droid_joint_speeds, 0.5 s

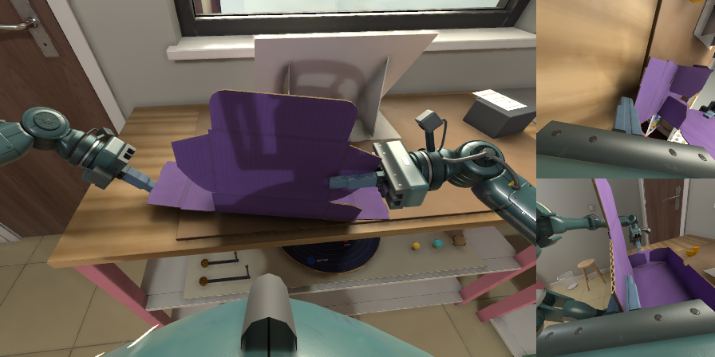R joints 24 54 -26 114 -51 58 -66, 390 -112 141, 1 98 -17, 100 -1 0, 2. L joints 71 65 -81 89 124 -68 -167, 469 260 33, 0 -68 -74, 0 -74 68, 0. Torso joints 261. Base. Head 0 46. Camera 108 1 431, 70 0 -71, 0 -100 0

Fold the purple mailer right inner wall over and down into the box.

[0.15, 0.02, -0.12, 0.06, -0.17, -0.03, 0.18, 1.00, 0.16, -0.13, 0.00, 0.05, -0.02, -0.29, 0.47, 0.49, 0.000, 0.000, 0.000, 0.000, 0.00, 0.00]
